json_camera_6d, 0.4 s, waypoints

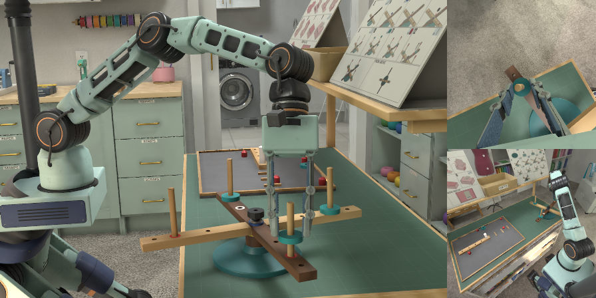R 113 127 895, -2 99 -16, -99 1 13, 38. Base. Camera 1204, -4 -97 -22
{"arm": {"position": [0.113, 0.127, 0.895], "rotation": [-0.131, -0.165, -0.978, -0.991, 0.005, 0.132], "gripper": 0.038}, "base": [0.000, 0.000, 0.000]}

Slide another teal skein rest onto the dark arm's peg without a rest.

{"arm": {"position": [0.114, 0.155, 0.902], "rotation": [-0.132, -0.165, -0.977, -0.991, 0.007, 0.133], "gripper": 0.028}, "base": [0.000, 0.000, 0.000]}
